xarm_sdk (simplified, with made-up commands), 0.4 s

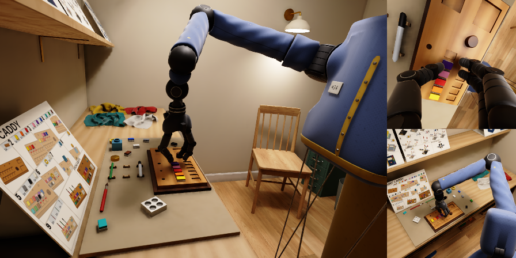R 673 -144 879, -6 -14 -99, -89 -44 12, 31, tips 0 -28 176, 15 25 178, -15 27 178. Base. Camera 740 645 1237, -15 -94 -30, -99 13 8
arm.set_servo_cartesian([673.3, -144.4, 879.2, 173.1, -5.5, -62.9])
arm.set_gripper_position(176)
arm.move_thumb(0.0, -27.8, 176.4)
arm.move_index(15.2, 25.3, 178.0)
arm.move_middle(-15.2, 27.0, 178.4)
base.move(0.0, 0.0, 0.0)

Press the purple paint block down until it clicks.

arm.set_servo_cartesian([655.8, -151.3, 869.8, 173.0, -5.4, -62.8])
arm.set_gripper_position(180)
arm.move_thumb(0.0, -27.5, 176.4)
arm.move_index(15.2, 27.1, 177.7)
arm.move_middle(-15.2, 27.5, 178.4)
